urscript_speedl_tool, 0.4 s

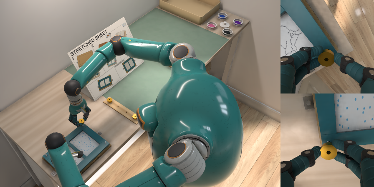R -307 1121 831, 0 100 0, -70 0 -72, 17, tips 0 -17 145, 12 16 146, -12 18 145. L -328 1121 558, -1 100 -1, 21 -1 -98, 17, tips 0 18 145, 12 -15 147, -12 -18 147. Base. Camera 1990, -1 74 67, 100 2 0

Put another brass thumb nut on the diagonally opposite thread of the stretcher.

speedl(in_tool([0.001, 0.000, 0.008, 0.00, 0.00, 0.00]), a=5) # right
rq_move(252) # right
set_thumb([0.000, 0.000, 0.000]) # right
set_index([0.000, 0.000, 0.000]) # right
set_middle([0.000, 0.000, 0.000]) # right
speedl(in_tool([0.000, 0.000, 0.009, 0.00, 0.00, 0.00]), a=5) # left
rq_move(251) # left
set_thumb([0.000, 0.000, 0.000]) # left
set_index([0.000, 0.000, 0.000]) # left
set_middle([0.000, 0.000, 0.000]) # left
set_base([0.000, 0.000, 0.000])
